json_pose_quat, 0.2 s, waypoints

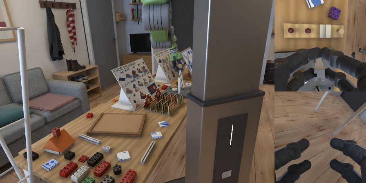R 322 -364 636, 88 -22 -42, 5 -84 55, 29, tips 18 -23 147, 18 22 147, -18 22 147, -18 -22 147. L 591 -192 927, -7 -32 -94, -69 -67 28, 0, tips 19 7 144, 18 -5 144, -18 -14 147, -18 13 147. Base. Camera -685 506 1278, 91 -24 -34, -28 -96 -7
{"right": {"position": [0.322, -0.364, 0.636], "rotation": [0.232, 0.826, 0.168, 0.486], "gripper": 0.029, "thumb": [0.018, -0.023, 0.147], "index": [0.018, 0.022, 0.147], "middle": [-0.018, 0.022, 0.147], "ring": [-0.018, -0.022, 0.147]}, "left": {"position": [0.591, -0.192, 0.927], "rotation": [0.164, 0.913, -0.372, 0.030], "gripper": 0.000, "thumb": [0.019, 0.007, 0.144], "index": [0.018, -0.005, 0.144], "middle": [-0.018, -0.014, 0.147], "ring": [-0.018, 0.013, 0.147]}, "base": [0.000, 0.000, 0.000]}

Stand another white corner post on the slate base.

{"right": {"rotation": [0.234, 0.824, 0.172, 0.486], "gripper": 0.030, "index": [0.018, 0.023, 0.147], "middle": [-0.018, 0.023, 0.147], "ring": [-0.018, -0.023, 0.147]}, "left": {"position": [0.593, -0.195, 0.923], "rotation": [0.149, 0.917, -0.370, 0.001], "gripper": 0.001, "thumb": [0.019, 0.010, 0.145], "index": [0.018, -0.009, 0.145], "middle": [-0.018, -0.008, 0.144], "ring": [-0.018, 0.007, 0.144]}}
